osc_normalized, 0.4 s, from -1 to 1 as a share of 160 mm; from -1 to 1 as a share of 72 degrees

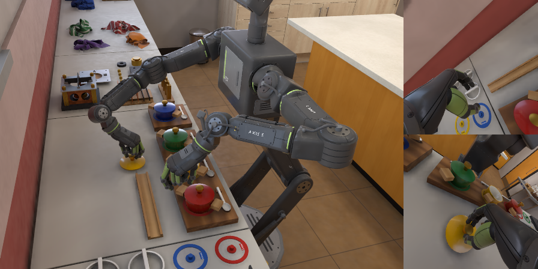R 475 -70 47, 0 0 -100, -95 31 0, 24, tips 15 27 124, 24 67 126, 7 67 125, -10 40 66, -22 39 59. L 385 337 228, -1 0 -100, -100 1 1, 42, tips 15 -18 124, 24 -75 125, 6 -76 125, -10 -40 66, -21 -39 60. Base. Camera 599 1097 936, -28 -78 -56, -95 31 4

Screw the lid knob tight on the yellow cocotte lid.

[0.001, -0.002, -0.020, 0.000, 0.000, -0.014, 0.89, 0.004, 0.091, -0.023, -0.005, -0.065, -0.013, -0.006, -0.064, -0.018, 0.000, 0.000, -0.020, 0.005, 0.000, -0.019, 0.000, 0.000, 0.000, 0.000, 0.000, 0.000, 0.12, 0.000, 0.000, 0.000, 0.000, 0.000, 0.000, 0.000, 0.000, 0.000, 0.000, 0.000, 0.000, 0.000, 0.000, 0.000, 0.000, 0.000, 0.000]
